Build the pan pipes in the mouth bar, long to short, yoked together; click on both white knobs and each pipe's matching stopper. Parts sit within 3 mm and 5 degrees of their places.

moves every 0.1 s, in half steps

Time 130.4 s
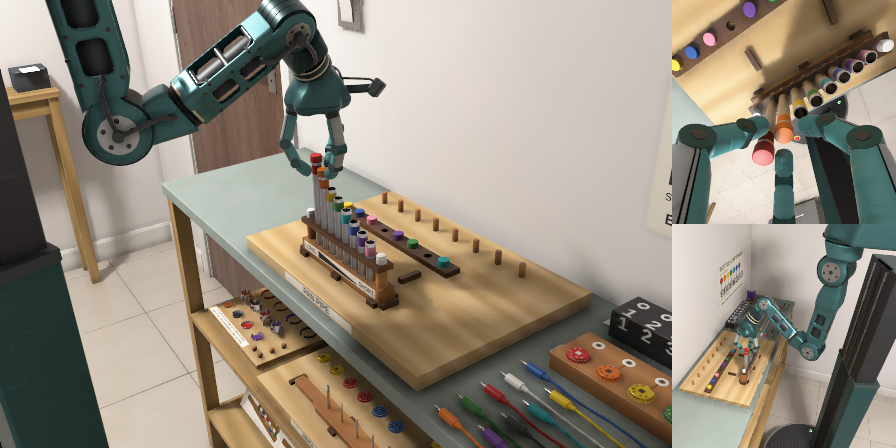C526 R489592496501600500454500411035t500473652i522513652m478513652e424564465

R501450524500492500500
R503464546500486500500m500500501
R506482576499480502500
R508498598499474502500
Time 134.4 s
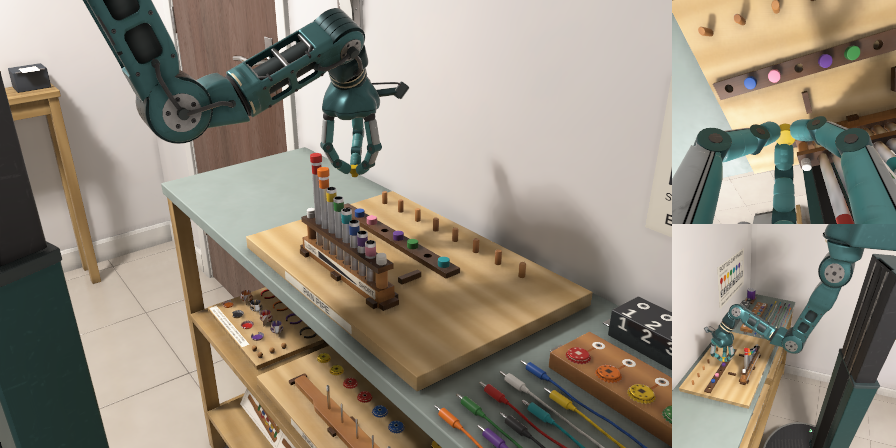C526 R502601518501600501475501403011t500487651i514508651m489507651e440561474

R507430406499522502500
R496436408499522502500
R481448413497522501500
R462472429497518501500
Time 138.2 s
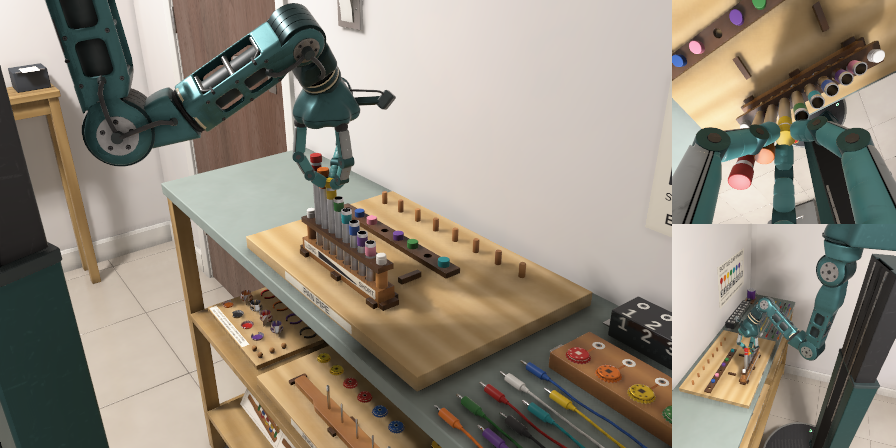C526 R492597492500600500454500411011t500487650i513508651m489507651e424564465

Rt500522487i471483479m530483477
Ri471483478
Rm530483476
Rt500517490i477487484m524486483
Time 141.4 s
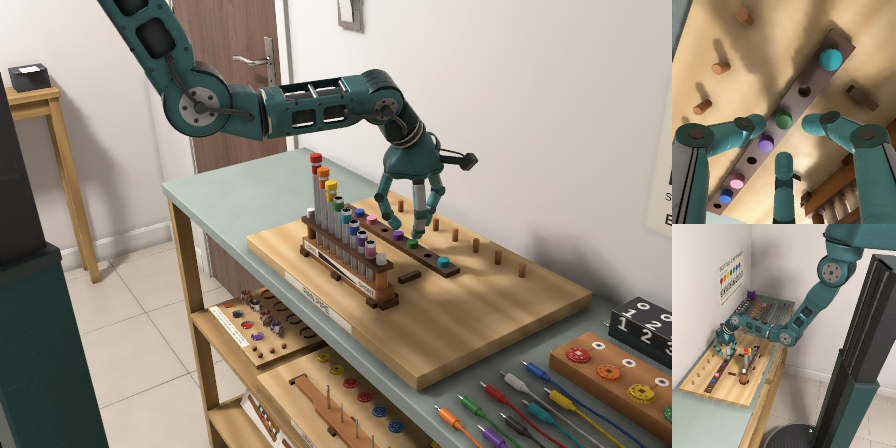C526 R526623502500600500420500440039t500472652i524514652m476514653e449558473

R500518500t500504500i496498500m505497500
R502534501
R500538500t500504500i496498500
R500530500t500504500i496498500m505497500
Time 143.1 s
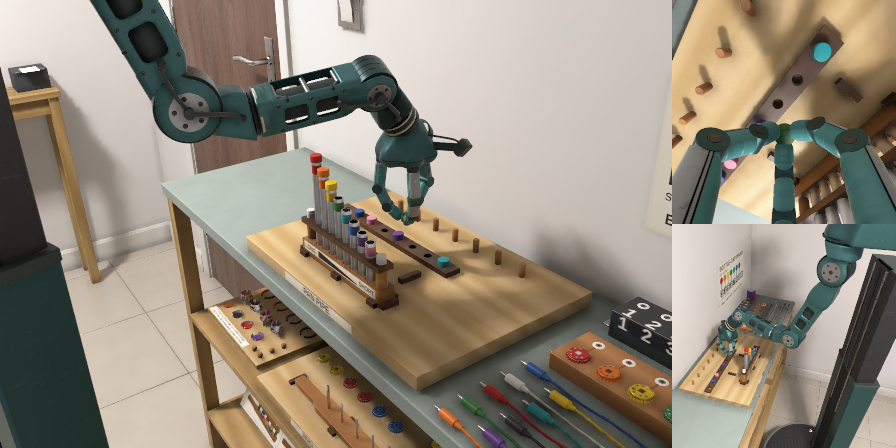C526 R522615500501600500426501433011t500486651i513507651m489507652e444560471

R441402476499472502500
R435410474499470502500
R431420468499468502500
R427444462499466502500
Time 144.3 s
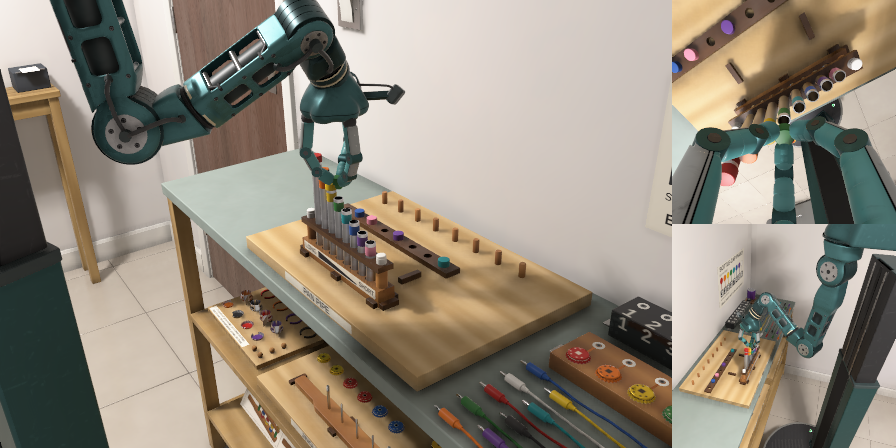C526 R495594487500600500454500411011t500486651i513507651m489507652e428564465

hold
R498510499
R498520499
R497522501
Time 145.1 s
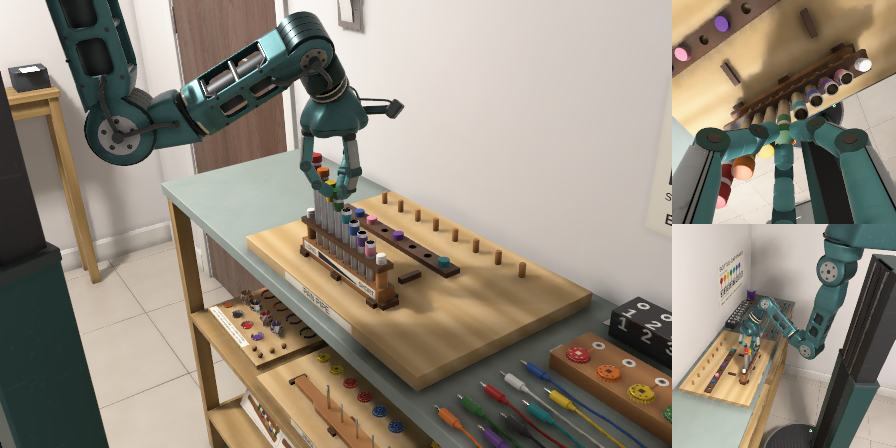C526 R495600487500600500454500411011t500486651i513507651m489507652e425564464

R500502500
hold
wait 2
R500508500
R500516500
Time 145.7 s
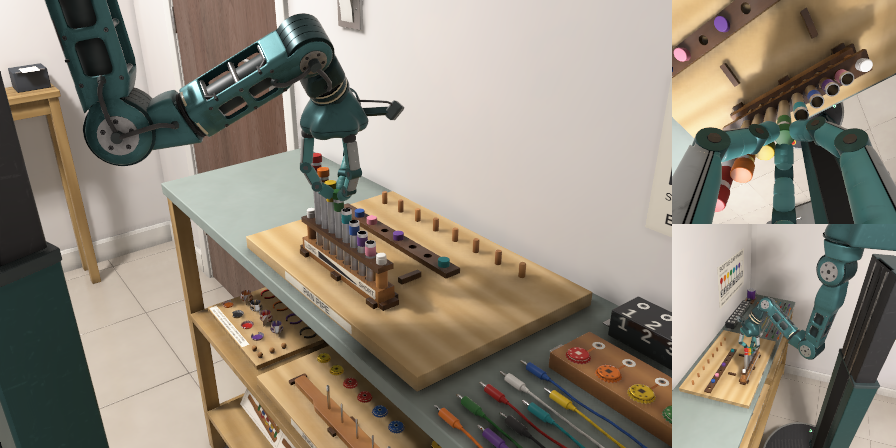C526 R495600487500600500454500411011t500486651i513507651m489507651e425564464

R498522499
R496528499i460478462m539479462
hold
R498522499
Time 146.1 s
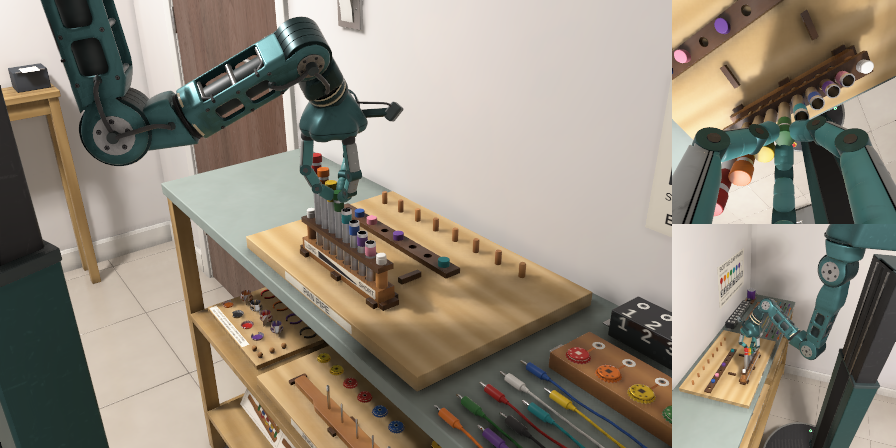C526 R495601487502600500454501411011t500486650i513507651m489506651e425564464

R498508499
R498492499
R500490500
hold
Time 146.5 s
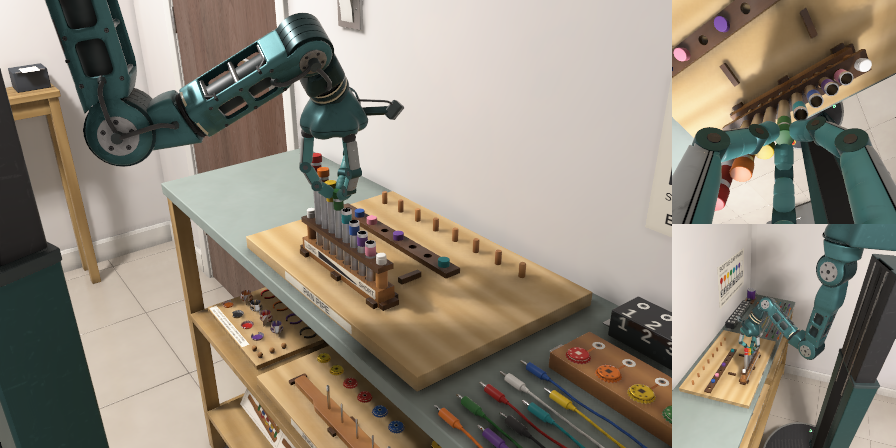C526 R495600487500600499454500411011t500486651i513507651m489506651e425564464

hold
hold
hold
hold
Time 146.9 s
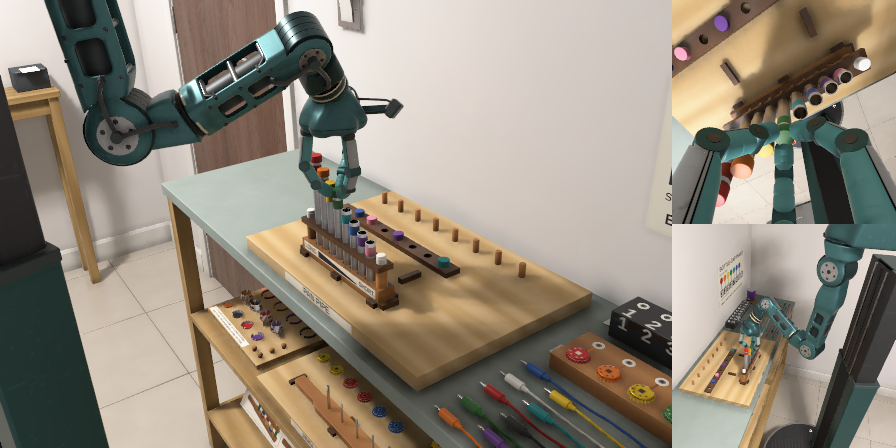C526 R495599487500600500454500411011t500486651i513507651m489507651e425564464

R502506501t500524484i468482474m532482473
R500510500t500509495i488493493m512493493
Rt500499500i500500501m500500501
Rt500499500i501500500m499500500
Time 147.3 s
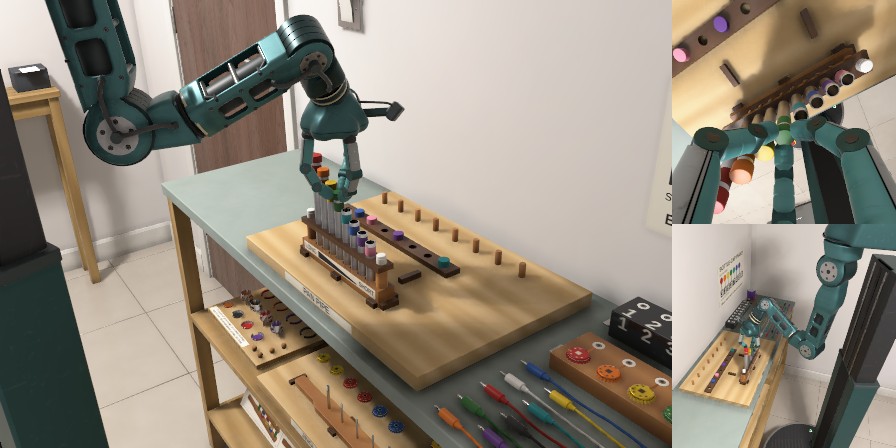C526 R495600487500600500454500411014t500485651i514508652m488507652e425564464

Rt500499500i501501500m499501500
Rt500499499i501501499m499501499
Rt500494500i504503500m494503500
R500498500t500488501i509505500m489507500
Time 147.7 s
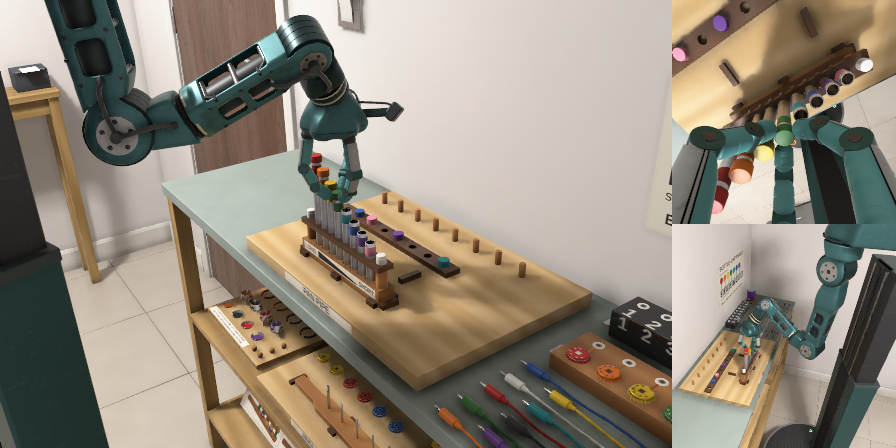C526 R495600487500600500454500411019t500482651i516509652m485508652e425564464

R500480500
R505462498501502498500t500494501m494504500
R524464493501508498500
R545478485500516500500m500500501
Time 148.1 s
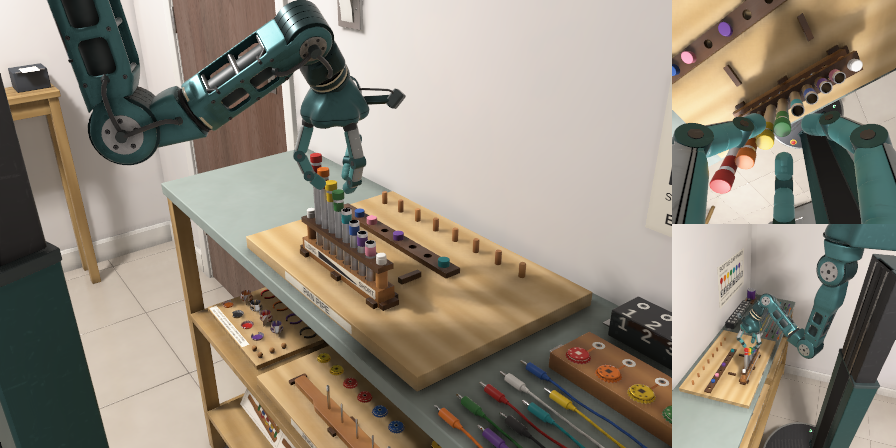C526 R497595486501600500452500412039t500472652i524514652m476514652e428564465

R567500484499522502500
R584518484500528500500
R592540489500530500500i500500501
R591556498500530500500
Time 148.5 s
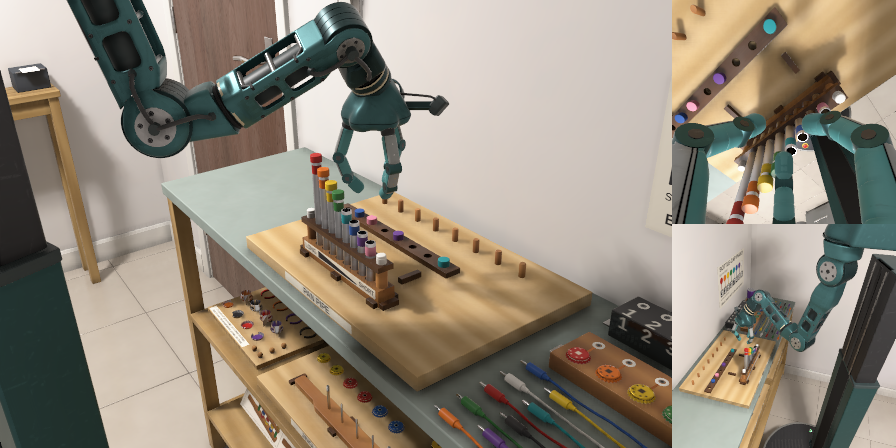C526 R513598483500600500437500423039t500472652i524514652m476514653e439562465

R587568504501530498500
R582574509499528497500
R575576511499524497500
R565574509499518497500
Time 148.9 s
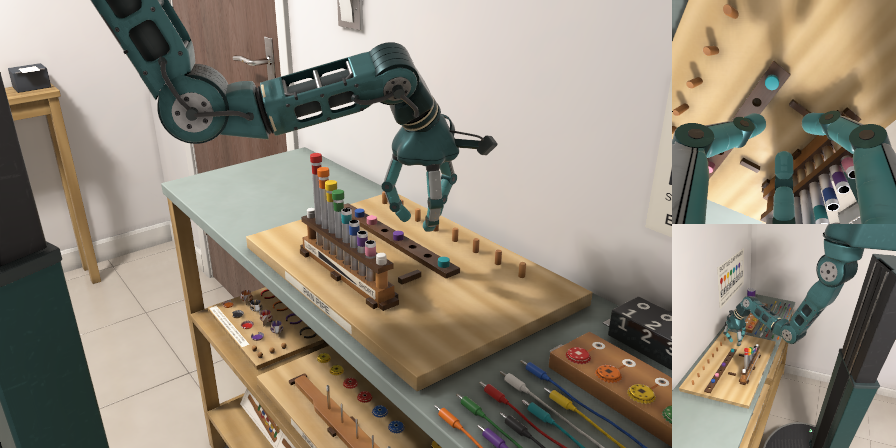C526 R530613484499600500423499436039t500472652i524514653m476514653e451558467

R545564505
R526552504500504496500
R510530502
R499510502501500498500
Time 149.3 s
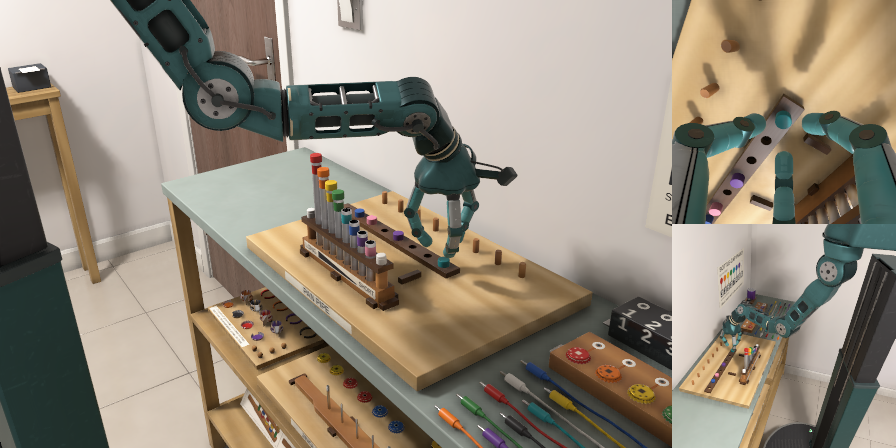C526 R537623485500600499420499440039t500472652i524514653m476514653e458555468

hold
hold
R500518500t500502501i497498500m503498500
R502534501t500504501i495497500m505497500
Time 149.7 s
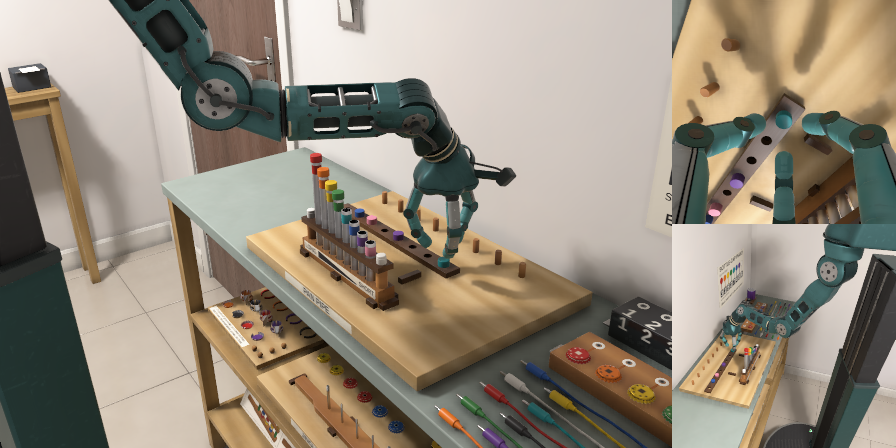C526 R536624485500600500420500440038t500472652i524514653m477514653e458554468

R502538501t500505500i495497500
R502528501t500506500i495497500m505497500
R500516500t500506500i495497500m505497500
R498506499t500506500i495497500m505497500
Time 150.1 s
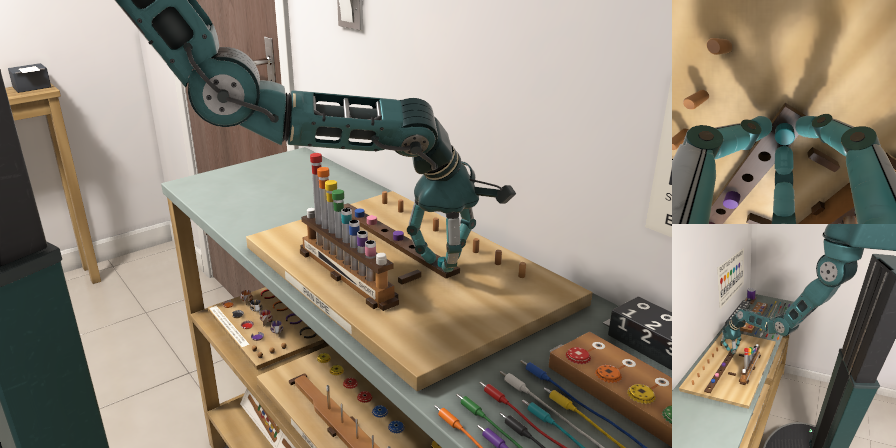C526 R537631485500600500420500440025t500479653i518510653m482510653e460553468

Rt500506500i495497500m505497500
Rt500506499i494497499m506497499
Rt500506499i494497499m506497499
Rt500502499i497498499m503498499
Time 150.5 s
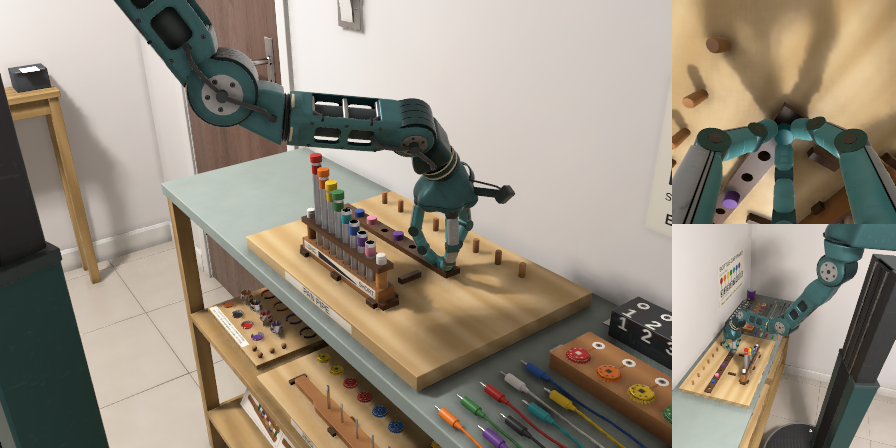C526 R536630485500600500420500440016t500484653i514508653m486508653e460553468

Rt500515492i481489488m519489488
R500498500t500527482i466481472m534480472
R496474500500498500500t500535474i458476458m541476458
R487446499500494500500m540477460
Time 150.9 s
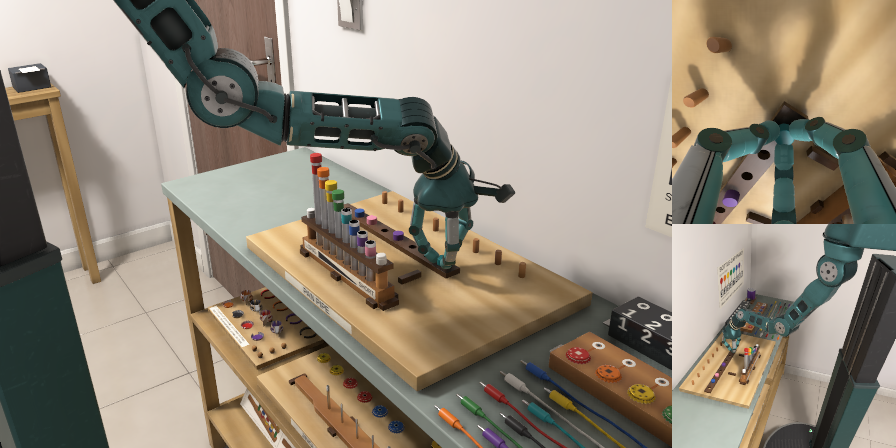C526 R536629485500600500420500440012t500486651i513507652m488507652e458554468

R464426499500484500500t500533476
R439418495500476500500
R419420493500470500500m540477461
R410424492499468502500
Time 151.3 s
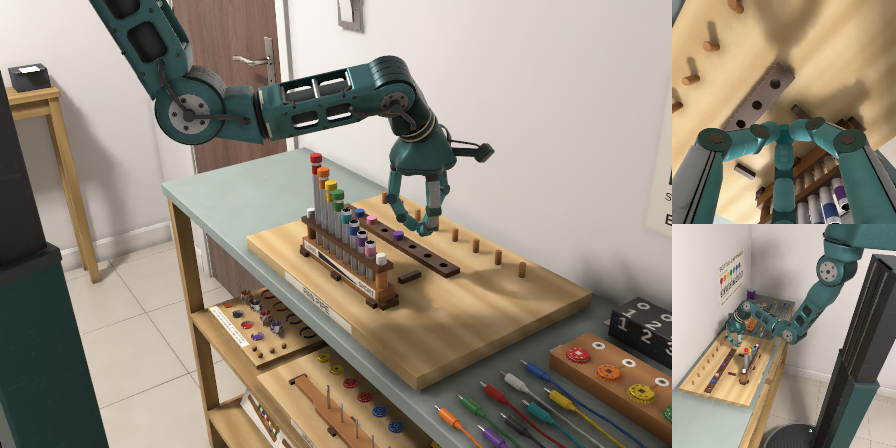C526 R525613484501600500430501428011t500487651i513507652m488507652e447559466

R408428494499466502500
R408432494501466503500
R414442494501470503500
R423456493499474502500
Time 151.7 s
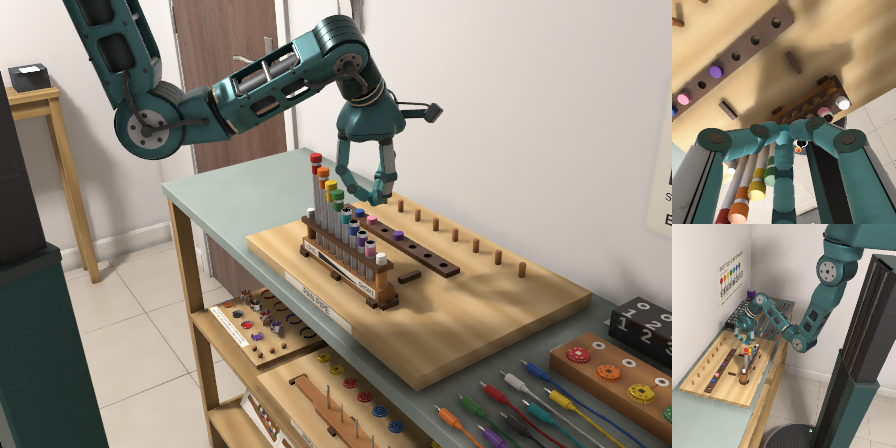C526 R507599483502600500448501414011t500487651i513507652m488507652e434563464

R444480495499484504500
R464502499
R483510500
hold
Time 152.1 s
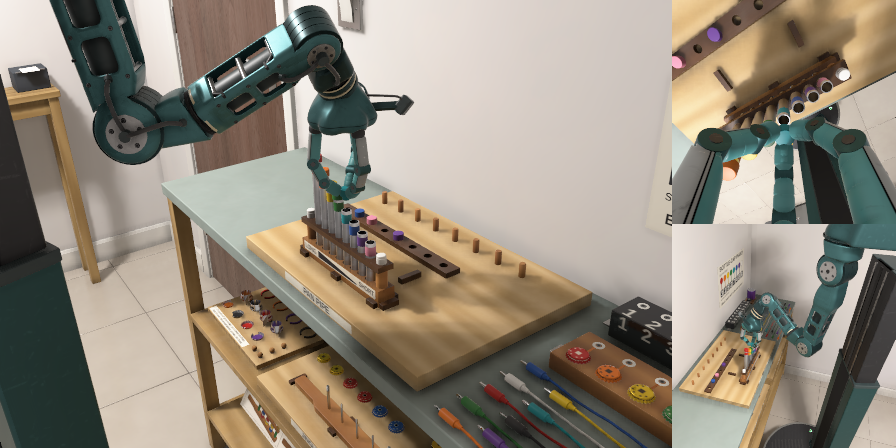C526 R498597483500600500454500411011t500487651i513507652m488507652e428564464

hold
hold
hold
R499510502
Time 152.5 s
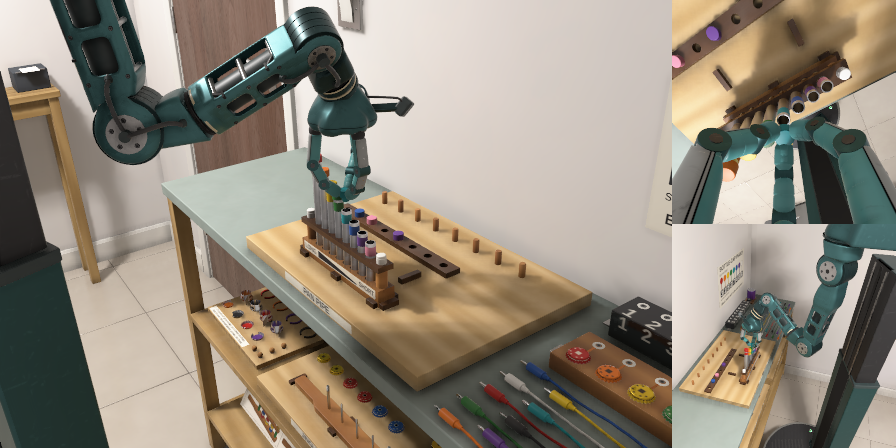C526 R498597482500600500454500411011t500487651i513507652m488507652e429564464

R499518502
R499522502
R500518500
R500518500
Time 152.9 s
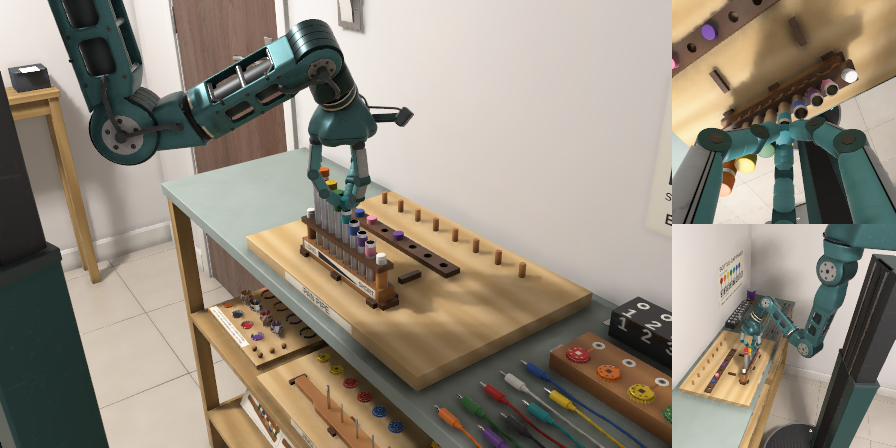C526 R498602483500600500454500411011t500487651i513507652m488507652e427564464

R500514500
R500510500
hold
Rt500532477i459476458m540478461
hold
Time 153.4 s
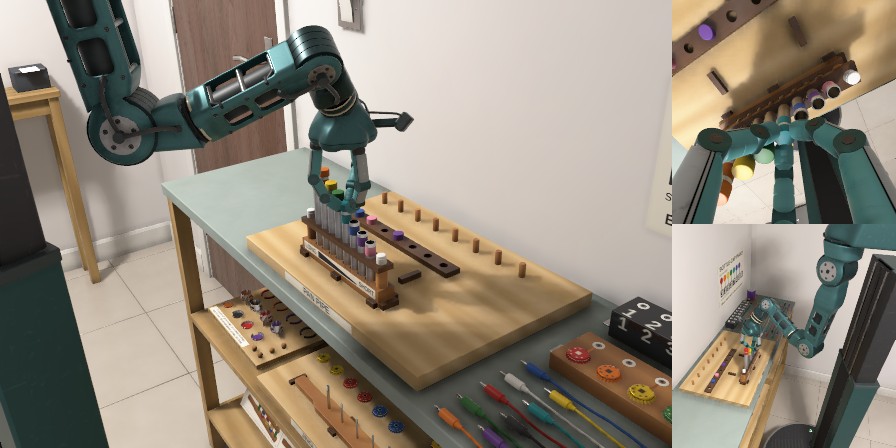C526 R498603483500600500454500411011t500487651i513507652m488507652e427564464

Rm540478461
R500508500m540478461
R498516499m540478461
R498522499i459477459m540478462
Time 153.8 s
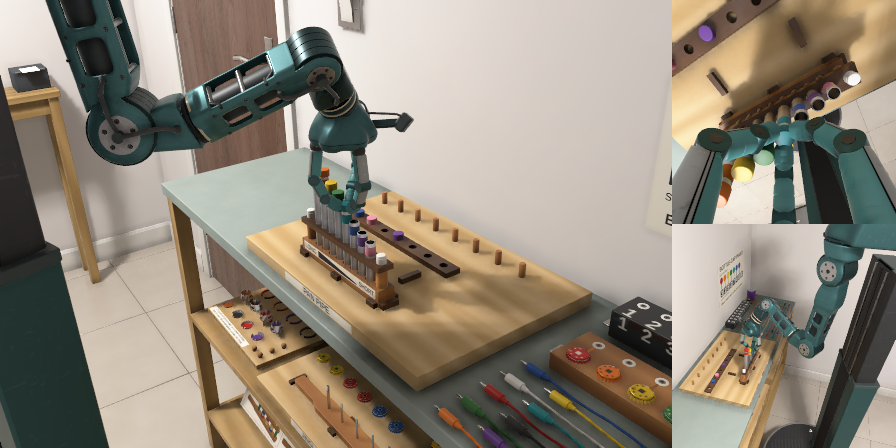C526 R498604483501600500454500411011t500487651i513507652m488507651e427564464

R498526499m540478462
R498528499t500533476i460477460m540477461
R498522499
R498508499
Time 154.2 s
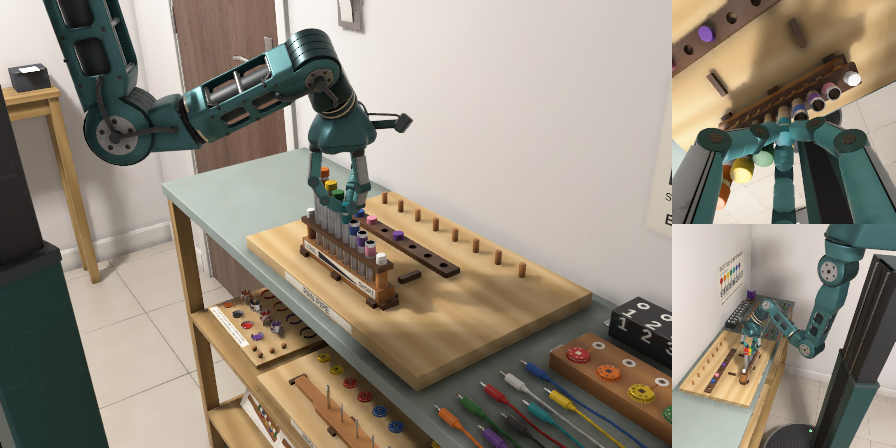C526 R498604483501600500454501411011t500487651i513507652m488507651e426564464

R498492499
R500490500
hold
hold
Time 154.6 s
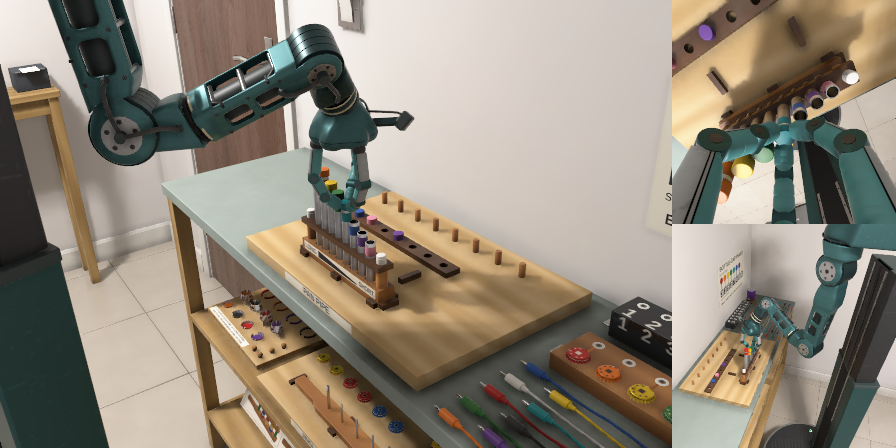C526 R498603482500600500454500411011t500487651i513507652m488507651e427564464

hold
hold
hold
R502506501t500526483i467481473m533481473
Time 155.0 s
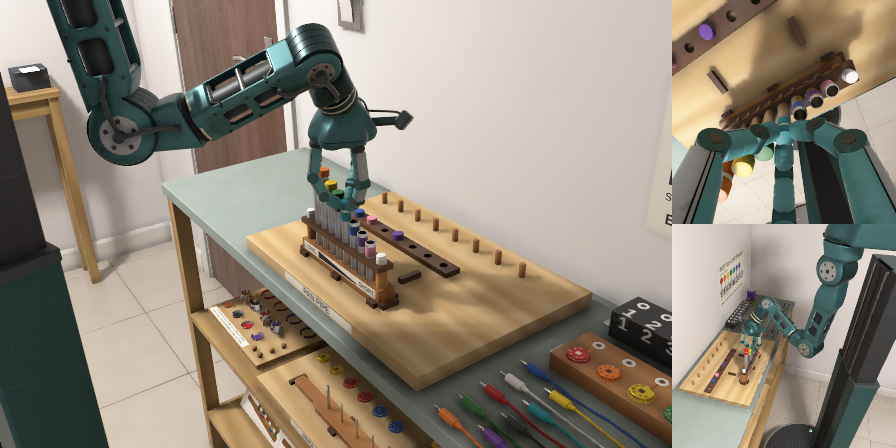C526 R498602482500600500454500411011t500487651i513507652m488507651e427564464

R500510500t500509495i487493493m513493493
Rt500499500i500500501m500500501
Rt500499500i501500500m499500500
Rt500499500i501501500m499501500
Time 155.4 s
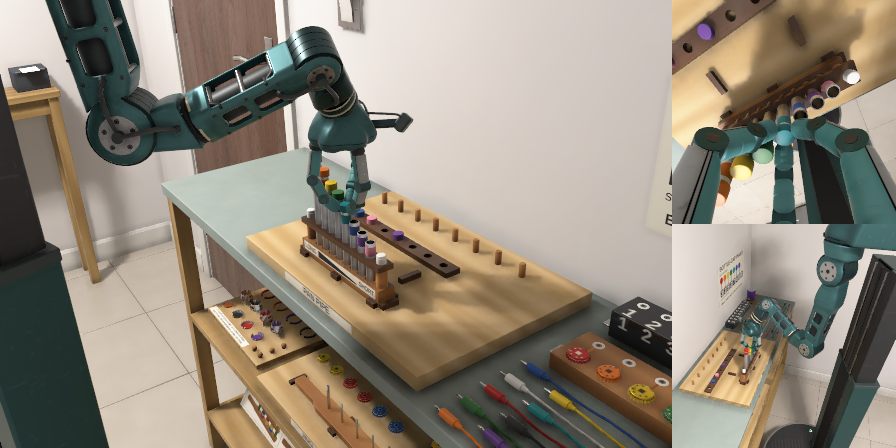C526 R498603482500600500454500411016t500484652i515508653m486508653e426564464

Rt500499499i501501499m499501499
Rt500495499i505503499m495503499
R500496500t500487500i510506499m489506499
R501474503t500489501i509505500m490506500
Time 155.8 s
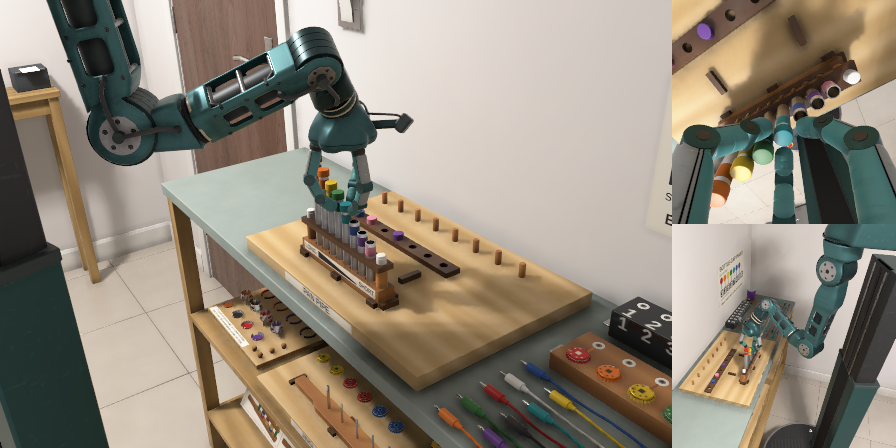C526 R498603482500600500454500411031t500476651i521512652m480512651e426564464

R507450505501496498500m494504501
R524448516501492498500t500499501i502501501
R540462529500488500500
R549488545499484502500
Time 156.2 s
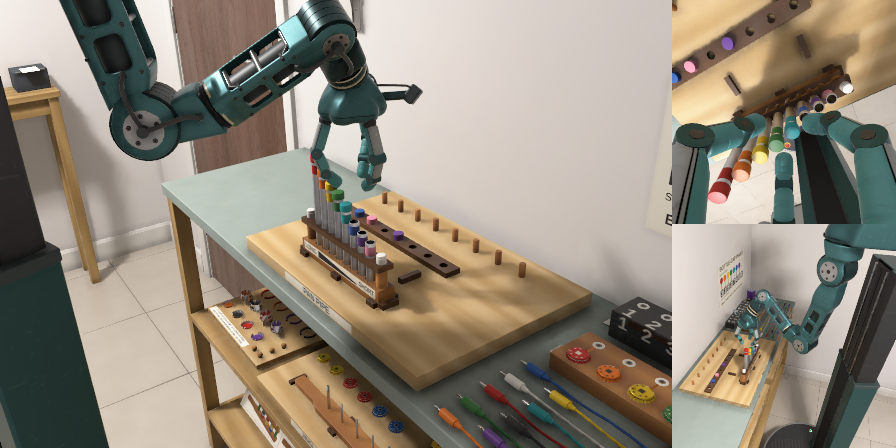C526 R503594487501600500460500408039t500472652i525514653m476514652e434563465

R545512561499480502500
R529532578500478500500
R509544590501478498500
R494554597503476499500
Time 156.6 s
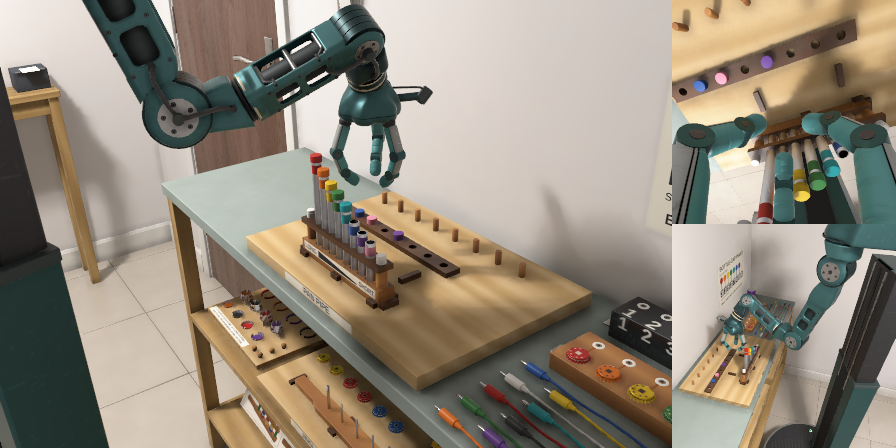C526 R509601503500600499475499403039t500472652i524514653m476514652e442561469

R488558596503476499500
R485560597501476498500
R485560597501476498500
R486560594502480501500
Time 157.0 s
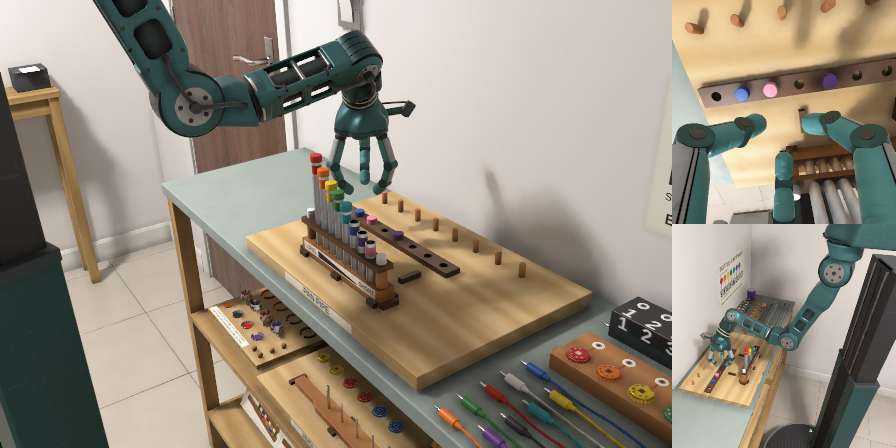C526 R506613523500600499492499400039t500472652i524514653m476514652e445559476

R488556585502484501500
R489550565503490499500
R492542542
R494526519
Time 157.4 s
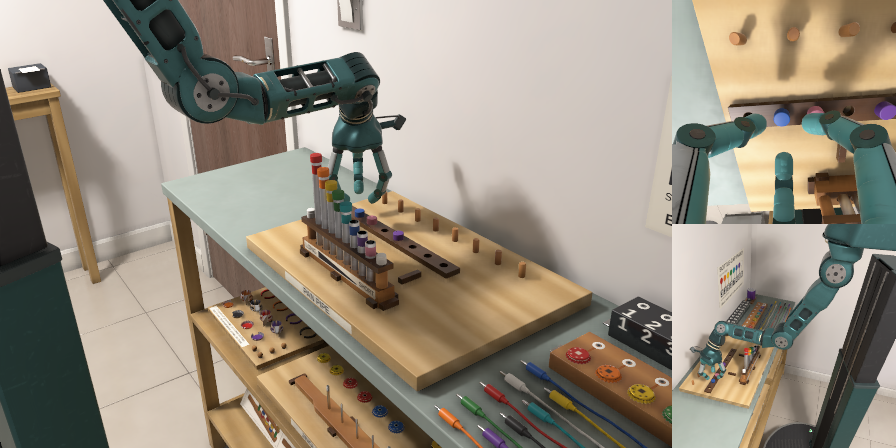C526 R504622535500600499498499400039t500472652i524514653m476514652e448557482

hold
hold
hold
hold
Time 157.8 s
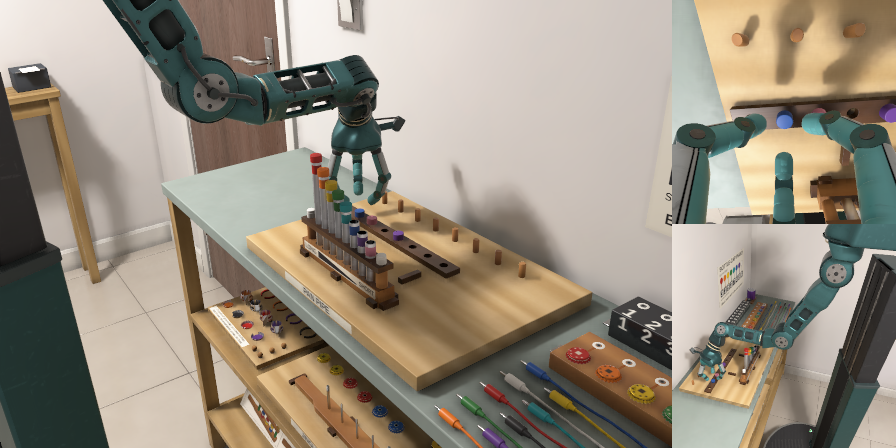C526 R504623535500600500498500400039t500472652i524514653m476514652e448557483

R502516501t500503500i497498500m502499500
R503532499t500505500i495497500m504498500
R501538498t500505500
R501530498t500505500i495497500m504498500
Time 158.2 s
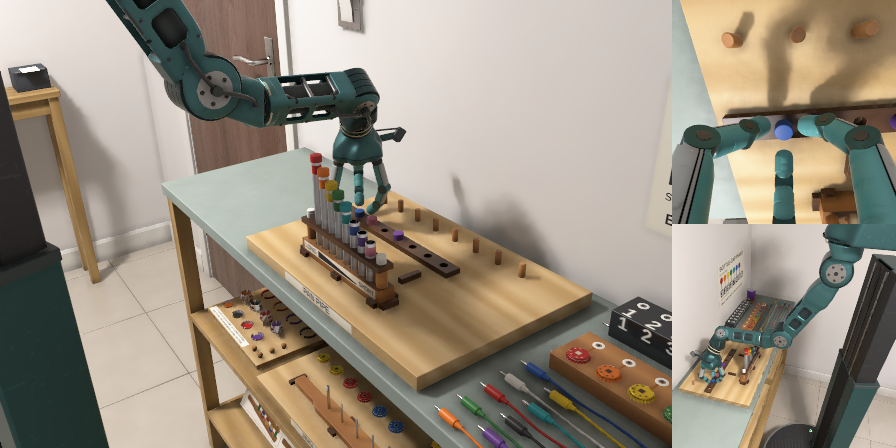C526 R504629535500600500498500400030t500477652i520512653m479512652e449556483

R500518500t500505500i495497500m504498500
Rt500505500i495497500m504498500
Rt500505500i495497500m504498500
Rt500505500i495497500m504498500
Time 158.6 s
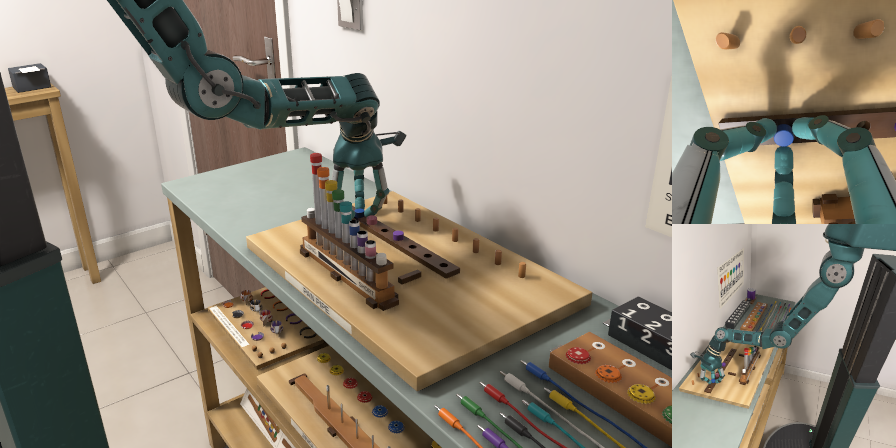C526 R504631535500600500498500400019t500483653i515509653m483510652e450556484

Rt500505500i495497500m504498500
R498502499t500503500i495497500m504497500
Ri497498498m502499499
R498500499t500515492i481489488m518490489
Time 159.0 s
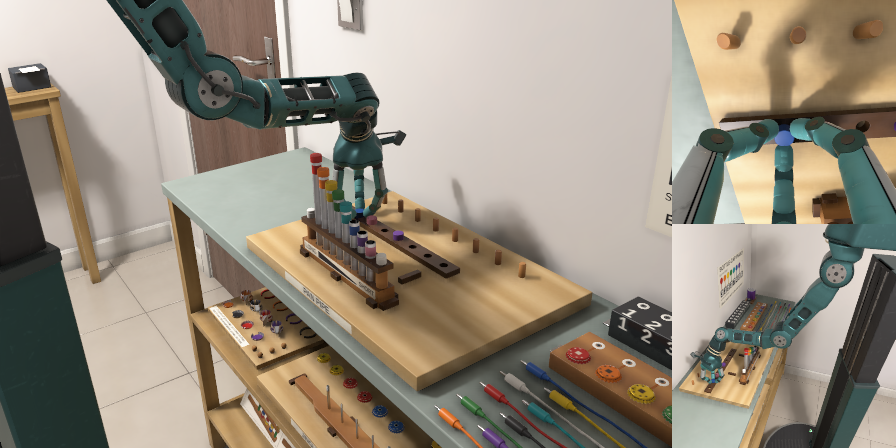C526 R504630535501600500498500400015t500485653i513508653m485509653e450556484

R500482496t500528482i466481472m533481474
R501460487500504500500t500531478i463479466m536479468
R505448465500510500500t500525484i469482475m530482476
R510448442500514500500t500526483i468481473m532481474
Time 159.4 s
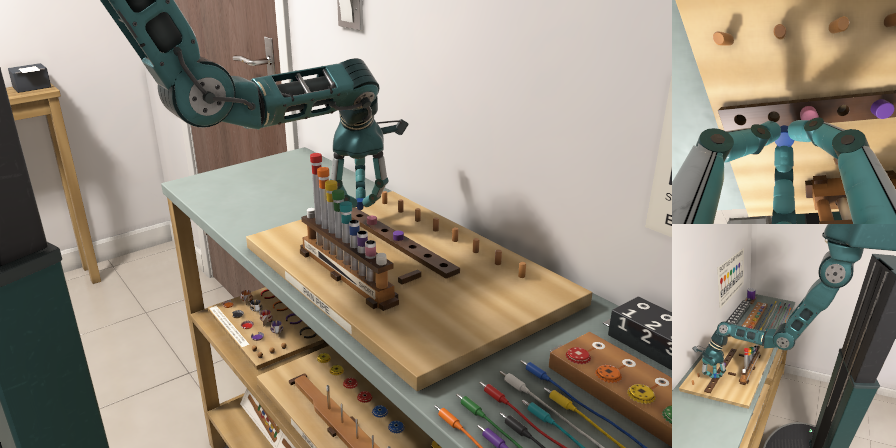C526 R505623531501600500493500400012t500487652i512507652m486508652e447557481

R515448420499518502500t500529480i465480468m535480469
R519446409499522502500t500532477i462478463m538478465
R521446403500524500500t500533475i460477461m540477462
R520446400498524499500
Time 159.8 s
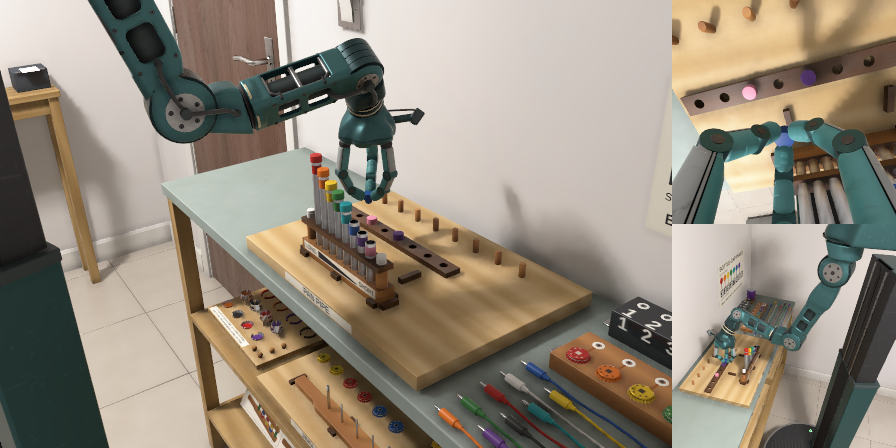C526 R508612512501600501478501402011t500488651i512507652m486508651e443560473

R518446400497522501500
R518446400497522501500
R508450400499524502500
R495456403499524502500
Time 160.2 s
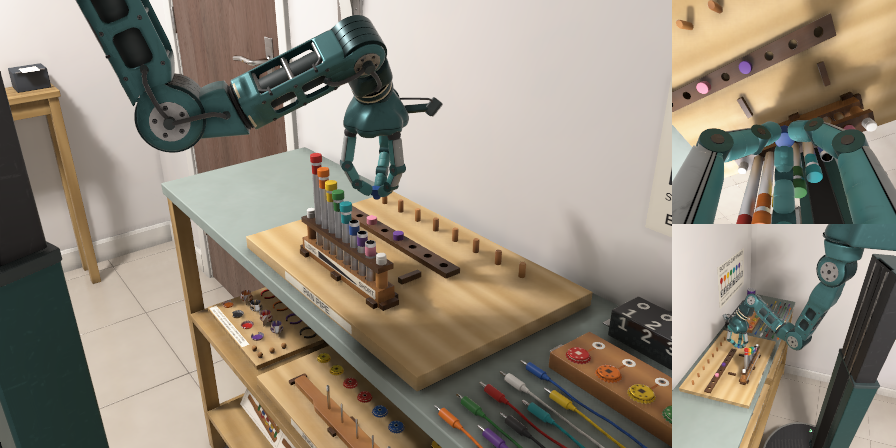C526 R511601491500600501462501407011t500488651i512507652m486508651e441561467

R473472421498518499500
R457488440498514499500
R452504457
R464514473
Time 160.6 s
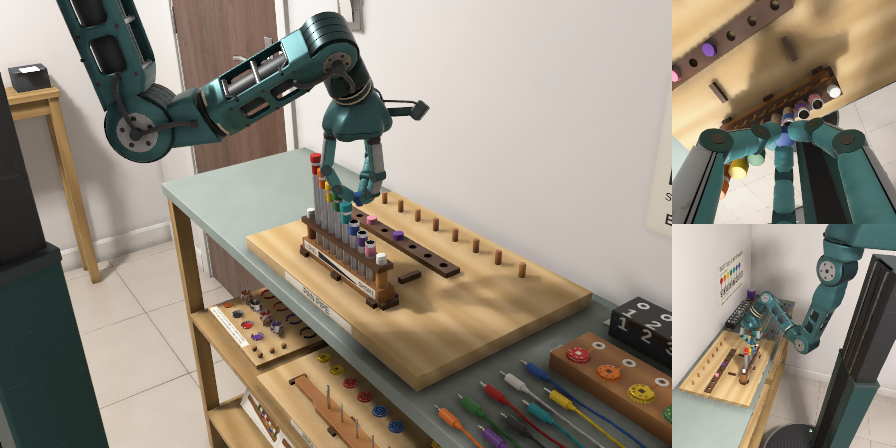C526 R502599479501600501455501411011t500488651i512507652m486508651e433563464

R479514487
hold
hold
hold
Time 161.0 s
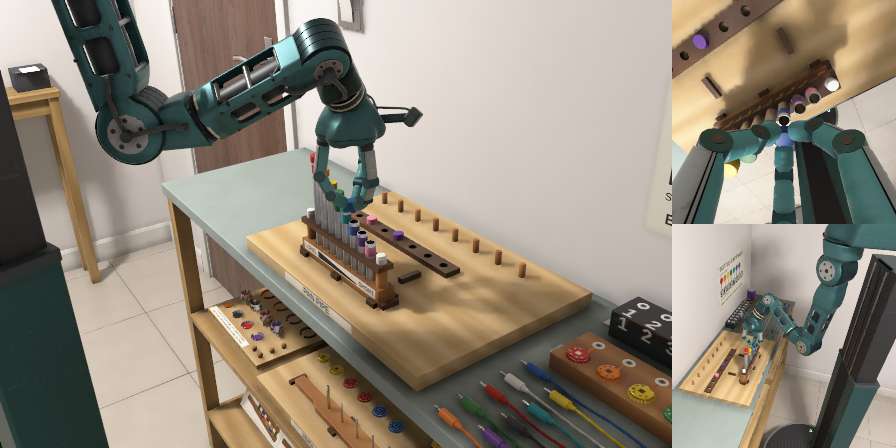C526 R501600478501600500455500411011t500488651i512507652m486508651e430564463

hold
hold
R500510500
R502520501
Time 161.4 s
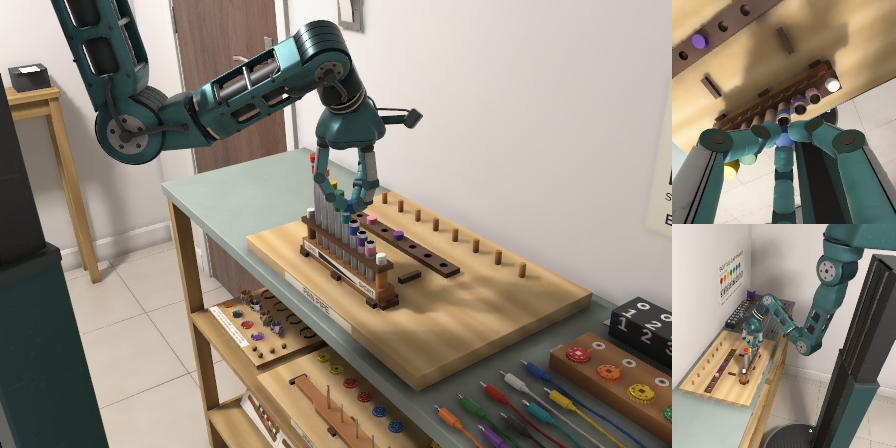C526 R501601478500600500455500411011t500488651i512507652m486508651e430564463

R502522501
R502518501
R502516501
R500516500
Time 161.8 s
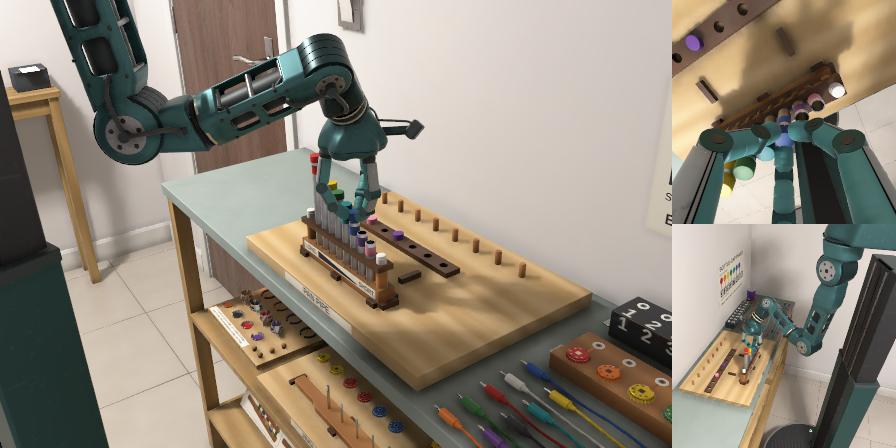C526 R502605478500600500455500411011t500488651i512507652m486508651e429564463

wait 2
R500500500
hold
R500502500
R500508500
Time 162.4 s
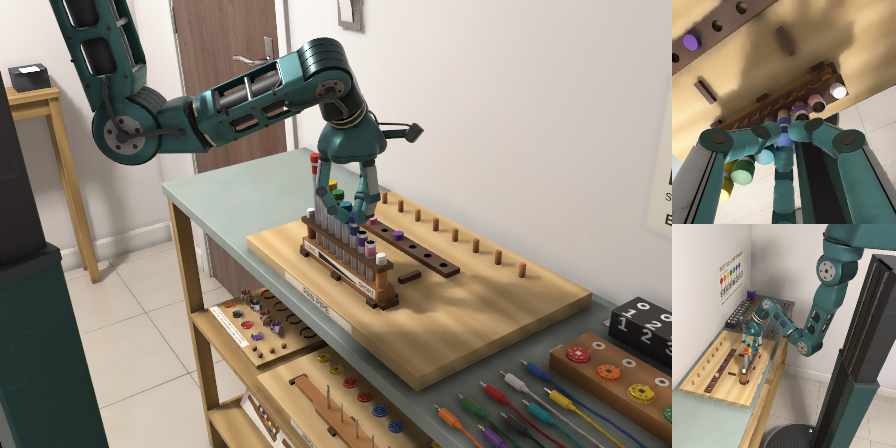C526 R501606478501600500455500411011t500488651i512507652m486508651e429564463

R500514500
R498520499
R498526499
R498526499
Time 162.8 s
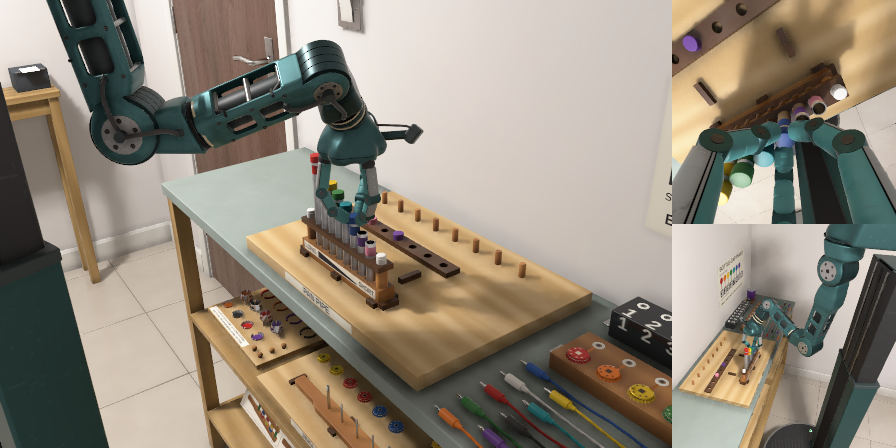C526 R501607478502600500455501411011t500488651i512507651m486508651e429564463

R498522499
R498506499
R498492499
R500490500
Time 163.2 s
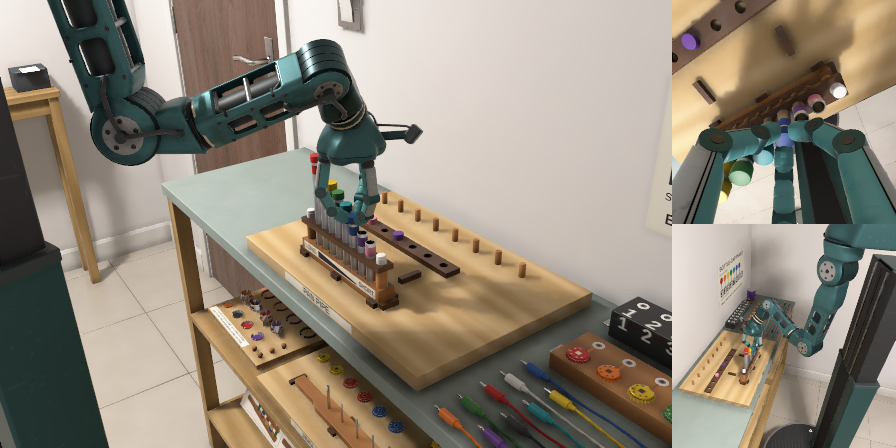C526 R501606478501600500455500411011t500488651i512507652m486508651e429564463

hold
hold
hold
hold
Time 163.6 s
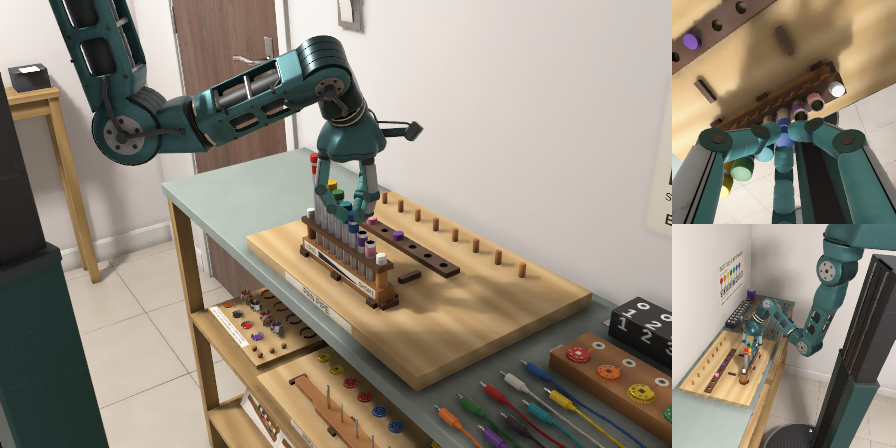C526 R501605478501600500455500411011t500488651i512507652m486508651e429564463

hold
R504500501
hold
hold
